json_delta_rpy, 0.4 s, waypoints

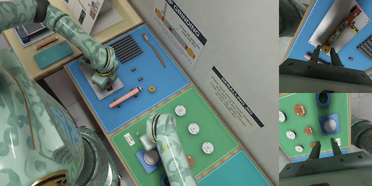R 349 -189 117, 1 0 -100, -100 0 -1, 34. L 332 120 51, 0 1 -100, 91 42 0, 33. Base. Camera 189 -283 990, 23 29 -93, 84 -55 3

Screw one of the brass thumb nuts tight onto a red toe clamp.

{"right": {"position": {"x": 0.0, "y": 0.1, "z": -0.1}}, "left": {"position": {"x": -0.2, "y": 0.3, "z": 0.4}, "rotation": {"roll": -0.1, "pitch": -0.4, "yaw": 54.8}}, "base": {"forward": 0.0, "left": -0.1, "turn_left": 0.0}}
